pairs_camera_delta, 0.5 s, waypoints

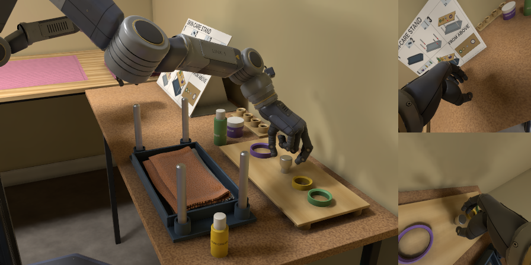R 211 53 971, 0 91 41, 88 19 -43, 45, tips 15 17 124, 23 77 126, 6 77 126, -10 40 66, -21 39 60. L -240 -174 1380, 0 91 41, -93 15 -32, 34, tips 15 -22 125, 21 -71 125, 4 -72 125, -13 -72 122, -28 -74 109. Base. Camera 521, -1 -91 -41

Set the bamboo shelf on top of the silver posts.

R: position x=+1 y=+12 z=+5 rotation rx=+0.0 ry=+0.1 rz=-0.1 grip=-6 thumb thumb_x=+0 thumb_y=+5 thumb_z=+0 index index_x=+0 index_y=-5 index_z=+0 middle middle_x=+0 middle_y=-5 middle_z=+0 ring ring_x=-1 ring_y=+0 ring_z=+0 little little_x=+0 little_y=-1 little_z=+0 | L: position x=+0 y=+0 z=+0 grip=-1 thumb thumb_x=+0 thumb_y=+0 thumb_z=+0 index index_x=+0 index_y=+0 index_z=+1 middle middle_x=+0 middle_y=-1 middle_z=+1 little little_x=+0 little_y=+0 little_z=+0 | base forward=+0 left=+0 turn_left=+0.0
